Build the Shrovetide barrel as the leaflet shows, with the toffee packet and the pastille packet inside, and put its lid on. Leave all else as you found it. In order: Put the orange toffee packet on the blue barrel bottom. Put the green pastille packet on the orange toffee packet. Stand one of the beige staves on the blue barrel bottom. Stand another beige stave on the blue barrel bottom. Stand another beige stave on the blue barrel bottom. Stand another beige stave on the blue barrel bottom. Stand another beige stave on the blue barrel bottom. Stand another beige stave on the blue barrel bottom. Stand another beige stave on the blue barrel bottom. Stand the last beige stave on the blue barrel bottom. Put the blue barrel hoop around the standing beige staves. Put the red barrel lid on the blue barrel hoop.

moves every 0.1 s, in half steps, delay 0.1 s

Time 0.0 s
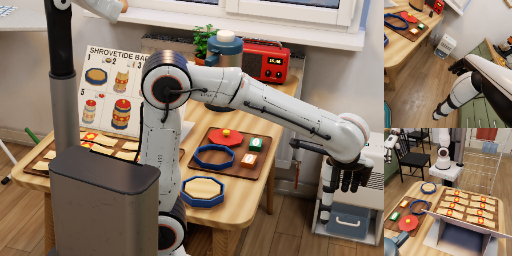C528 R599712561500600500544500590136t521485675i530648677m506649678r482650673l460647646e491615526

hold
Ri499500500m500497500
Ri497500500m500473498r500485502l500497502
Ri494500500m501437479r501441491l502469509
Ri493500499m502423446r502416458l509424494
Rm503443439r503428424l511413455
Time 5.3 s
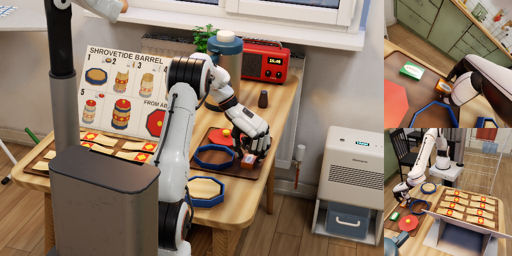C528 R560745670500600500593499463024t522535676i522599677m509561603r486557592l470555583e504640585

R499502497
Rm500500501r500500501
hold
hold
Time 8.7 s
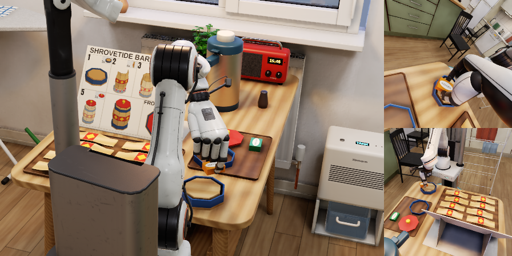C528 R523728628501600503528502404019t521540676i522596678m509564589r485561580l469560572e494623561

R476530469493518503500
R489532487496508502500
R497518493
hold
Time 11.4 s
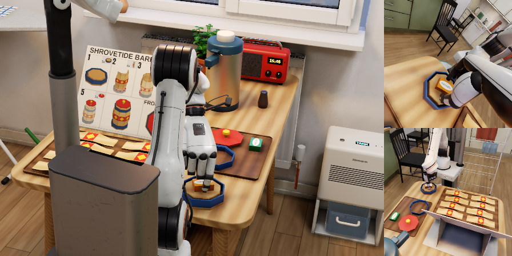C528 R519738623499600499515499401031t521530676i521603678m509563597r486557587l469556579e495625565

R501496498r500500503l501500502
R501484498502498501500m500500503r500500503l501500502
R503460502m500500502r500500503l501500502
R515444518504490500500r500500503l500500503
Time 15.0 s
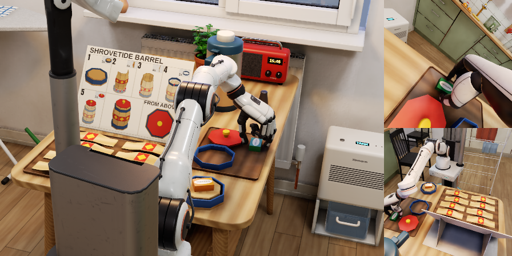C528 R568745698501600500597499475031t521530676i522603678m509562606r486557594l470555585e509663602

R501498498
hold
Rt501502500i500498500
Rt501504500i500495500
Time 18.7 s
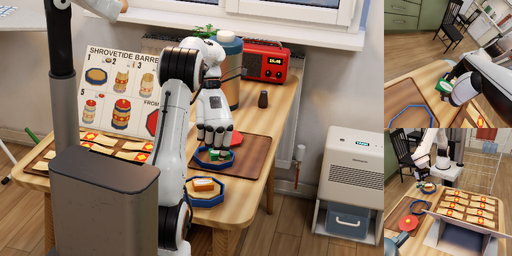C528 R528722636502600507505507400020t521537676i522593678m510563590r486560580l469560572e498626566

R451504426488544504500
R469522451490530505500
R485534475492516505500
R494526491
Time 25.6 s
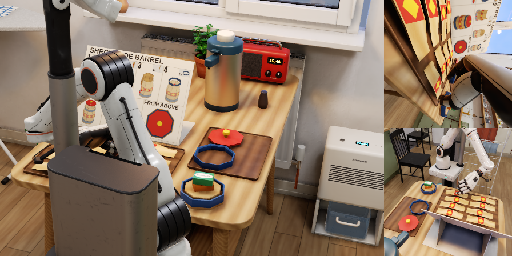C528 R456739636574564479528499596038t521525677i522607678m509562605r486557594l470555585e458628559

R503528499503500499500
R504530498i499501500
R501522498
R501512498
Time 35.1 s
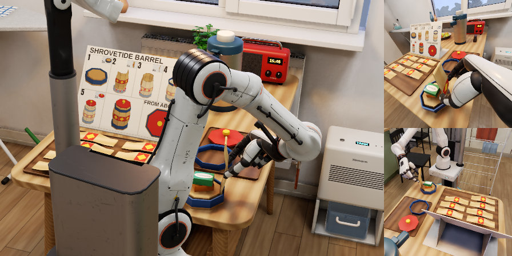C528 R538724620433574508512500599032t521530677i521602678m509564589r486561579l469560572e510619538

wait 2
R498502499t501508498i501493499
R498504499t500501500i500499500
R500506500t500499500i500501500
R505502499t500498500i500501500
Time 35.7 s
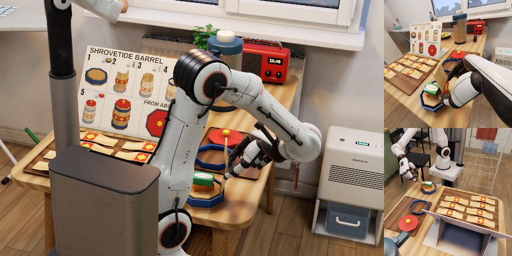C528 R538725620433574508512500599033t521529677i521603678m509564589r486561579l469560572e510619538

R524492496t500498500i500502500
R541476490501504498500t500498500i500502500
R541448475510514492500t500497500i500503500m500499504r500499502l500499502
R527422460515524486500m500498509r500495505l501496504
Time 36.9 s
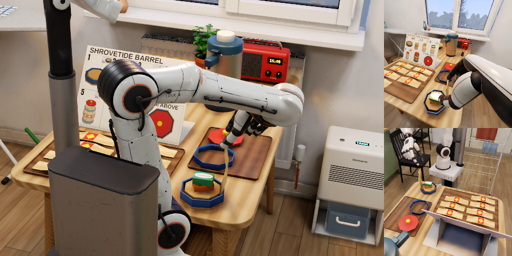C528 R529691612452586516520493598038t521525677i521608678m509562605r486557591l470556584e473618514

R410490544473474486500l500500501
R412496545474478482500
R415502544475482480500r500500501
R418508544478486478500
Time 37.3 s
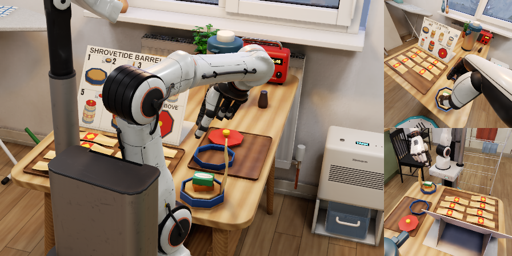C528 R510690620463592488502514599038t521525677i521608678m509562605r486557593l470555585e480617511

R420512543481488474500
R423520542483490471500
R425528543485492467500
R424536545487494464500
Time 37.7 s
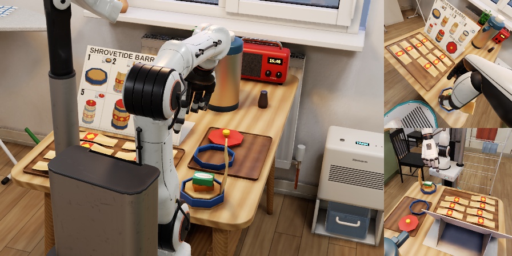C528 R495694628484594470499530595038t521525677i521608678m509562605r486557594l470555585e488616516

R428544545492496460500
R429550544494496456500
R430558546498498452500
R428566550502500447500
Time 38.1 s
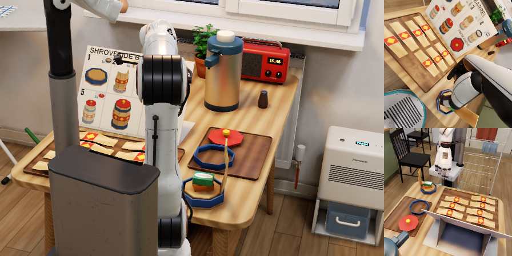C528 R481703638515592463507537593038t521525677i521608678m509562605r486557594l470555585e488616532

R429570548507502446500
R433572546512502444500
R437572542519502446500
R441574537523502446500
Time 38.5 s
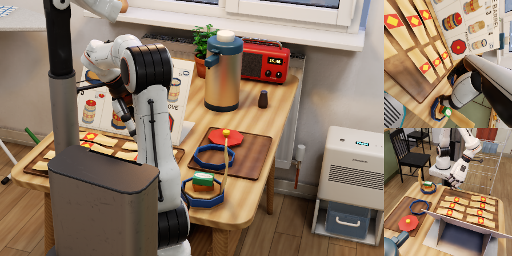C528 R467718649550580467522525594038t521525677i521608678m509562605r486557594l470555585e474621554

R446576531525500454500
R458572524523498462500
R477564512514498476500
R493554503
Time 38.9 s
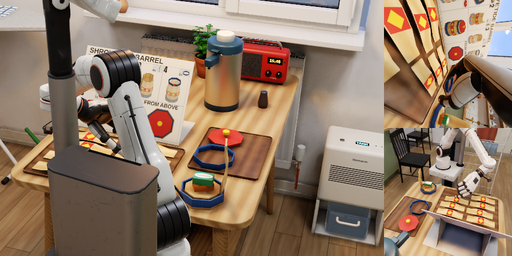C528 R457733656573565479527500596038t521525677i521608678m509562605r486557594l470555585e457633567

R504530498
hold
hold
hold
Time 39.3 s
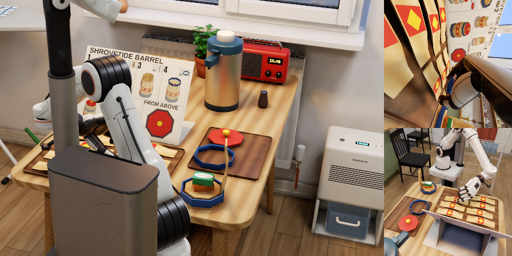C528 R457738656574564480527499596038t521525677i521608678m509562605r486557594l470555585e456634569

R503500499
hold
R505500499
hold
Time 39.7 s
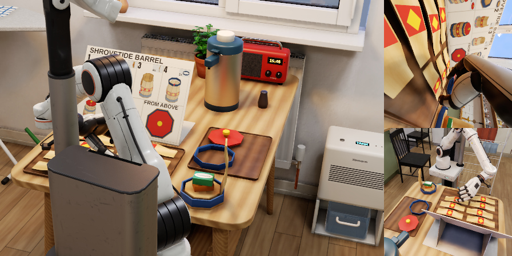C528 R457738657574564480527499596038t521525677i521608678m509562605r486557594l470555585e456634569

hold
hold
R500514493503498499500
R498530487
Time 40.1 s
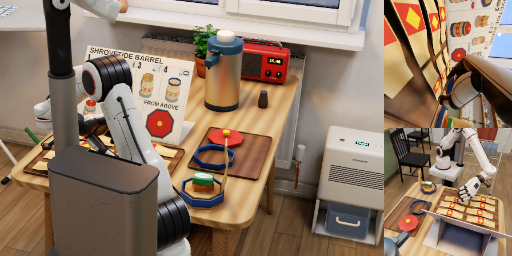C528 R458739657574564480527499596038t521525677i521608678m509562605r486557594l470555585e456634569

R499530490
R500518496
R501510498502500501500
R502506497
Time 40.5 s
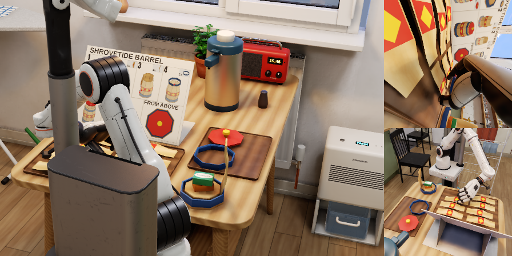C528 R457744655574564482526498597038t521525677i521608678m509562605r486557594l470555585e454635570

R500502493
R498500487
R495498485
R497498486
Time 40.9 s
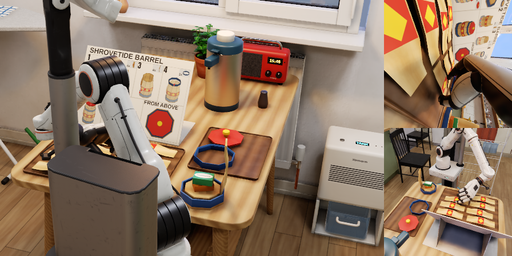C528 R457745653574564482526497597038t521525677i521608678m509562605r486557594l470555585e454635569

R500500496
R502504504
R504506505
R502508501
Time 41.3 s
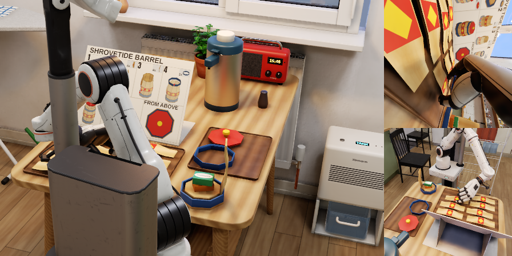C528 R457746653574564482526497597038t521525677i521608678m509562605r486557594l470555585e454635569

R501506498
hold
hold
hold
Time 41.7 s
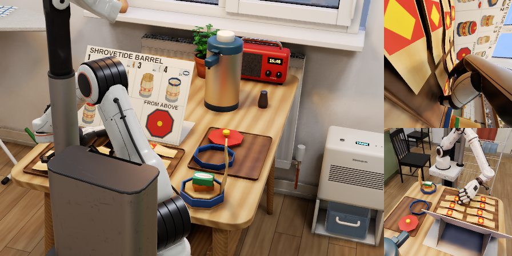C528 R457747653574564482526497597038t521525677i521608678m509562605r486557594l470555585e454636570

hold
hold
R499496497
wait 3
R501500498t500506500i500495500
R501502498
Rt500506500i500495500
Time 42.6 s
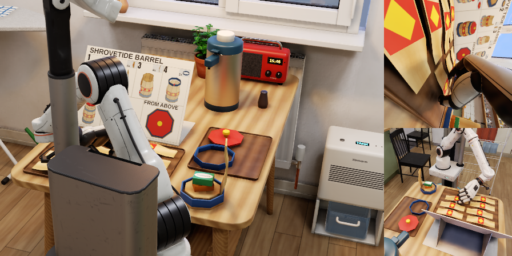C528 R456747653574564482526497597034t521528677i521606678m509562605r486557594l470555585e453636570

Rt500501500i500499500
Rt501506499i501494499m500500498r500500499l500500498
Rt501511498i502488498m500499495r500500496l501500496
Rt501514497i502486497l501501496
Rm500500495r500500496l501501496
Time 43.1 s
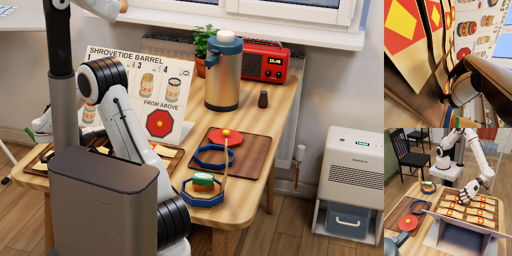C528 R456747653574564482526497597030t522531677i522604678m509561601r486557590l470556582e453636570

Rt501514498i501486498m500500495r500500496l501501496
Rr500500496
Rm500500496r500501496l500501497
Rt501514497m500500496r500501496l500501497
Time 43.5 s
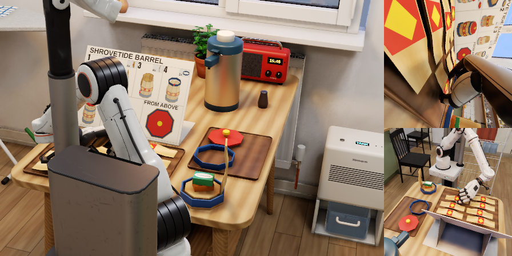C528 R456747653574564482526497597030t522531677i521603678m509561596r486557586l470557577e453636570

hold
Rm500501496r499501496l500501497
hold
R503494499
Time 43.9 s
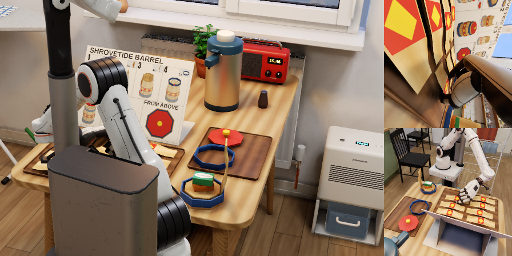C528 R456747653574564482526497597030t522531676i521604678m509562591r486558581l469558574e453636570

R503474499m500502498r500502498l500501498
R510452503496502502500
R534438513483502513500
R562436526469504524500
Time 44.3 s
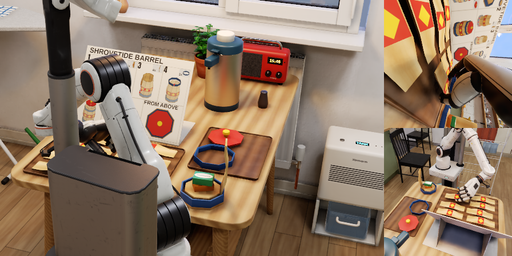C528 R459739654572566478526504596031t522531676i521604678m509564589r486560580l469559572e458632567

R581436532462502533500
R590440533463498538500
R596444527468496541500
R599448522471494543500
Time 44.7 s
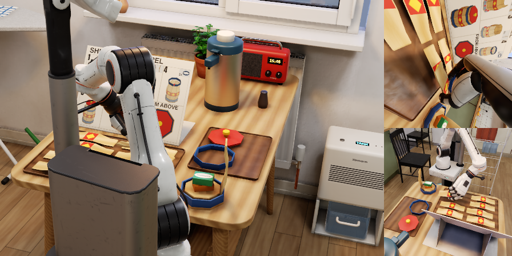C528 R477727660554573458520537591031t522531676i521604678m509564589r486560580l469559572e474627566

R601454519476492544500
R603460515481490547500
R608464507484490549500
R609468501489488549500
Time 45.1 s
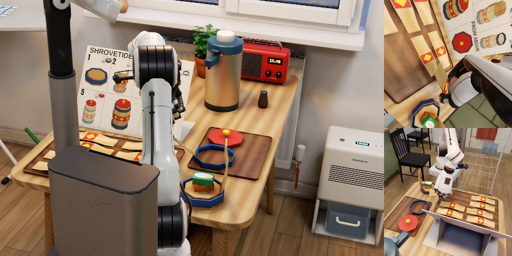C528 R499719663530580448498555583031t522532676i521604678m509564589r486560580l469559572e488626568

R607474492495488551500
R607478485498488553500
R605482477503486553500
R599486468507486554500
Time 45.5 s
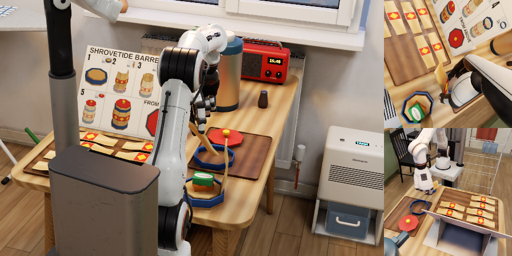C528 R520714660503586449467549581031t522532676i521604678m509564589r486560580l469559572e503628570

R589490458510488553500
R579496447510490553500
R563500438510492553500
R549506431510492553500
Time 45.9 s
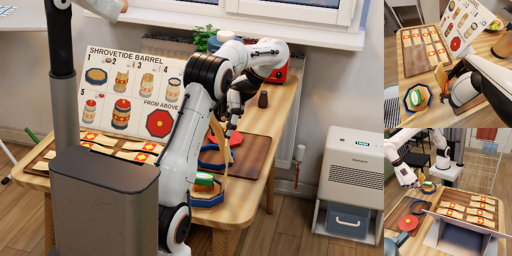C528 R536713650473586456445524580031t522532676i521604678m509564589r486560580l469559572e519633569

R529508429511494551500
R510510433509496543500
R489514444504496528500
R474518461498498515500
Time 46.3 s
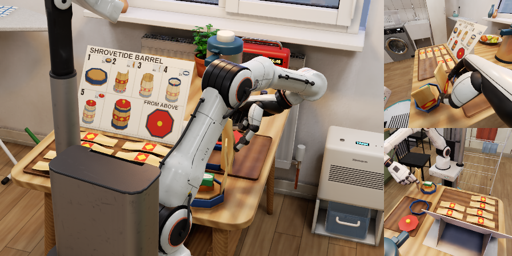C528 R538715637450578463439498579031t522531676i521604678m509564589r486560580l469559572e527634566

R476512478
R489506491
hold
hold
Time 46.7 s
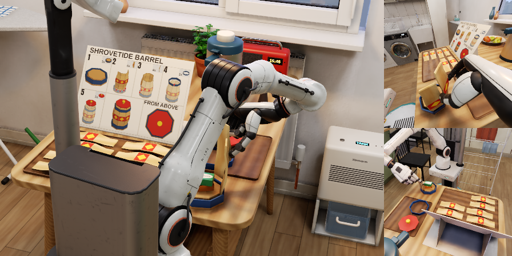C528 R536716635448576462439498579031t522532676i521604678m509564589r486560580l469559572e526634565

hold
hold
R498500496
hold
R497498498
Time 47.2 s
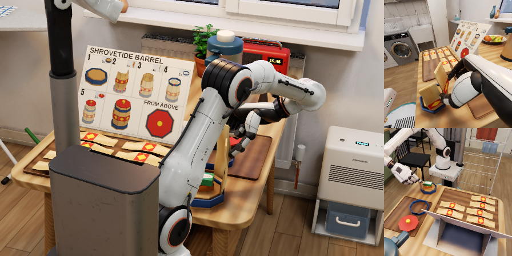C528 R535716635448576461439498579031t522532676i521604678m509564589r486560580l469559572e526634565

hold
hold
hold
R501500498499500502500
R503504499495500504500
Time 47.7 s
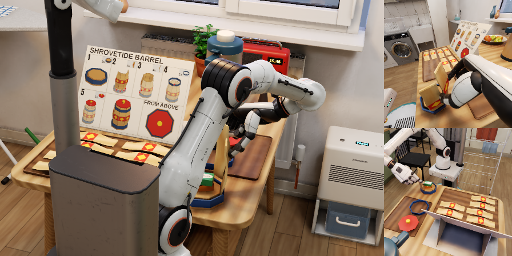C528 R535716635448576461439499579031t522532676i521604678m509564589r486560580l469559572e526634565

R503508499494500506500
R498506496
R492504493
R492504493
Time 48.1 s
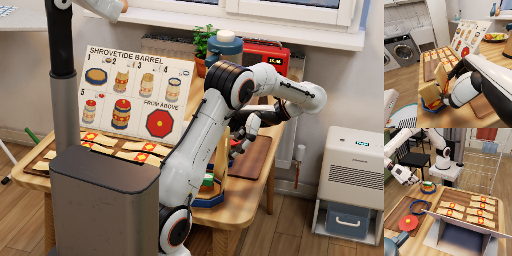C528 R535718634446573459439499579031t522532676i521604678m509564589r486560580l469559572e528635566

R494506494
R498504496
R498504499
R498504499
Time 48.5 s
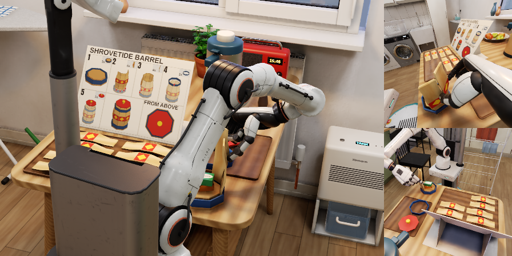C528 R534719634446573459439499579031t522532676i521604678m509564589r486560580l469559572e527635566

R499504497
R499504497
R501506498
R498506499
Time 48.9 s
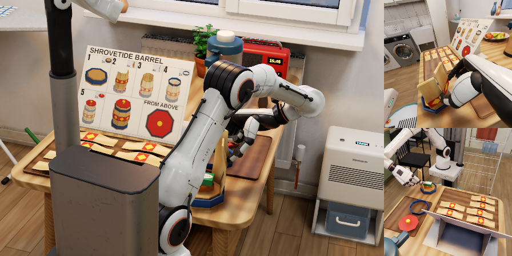C528 R534721634446573459439499579031t522532676i521604678m509564589r486560580l469559572e528635567

R498504499
R499504497
R499504497
R499504497
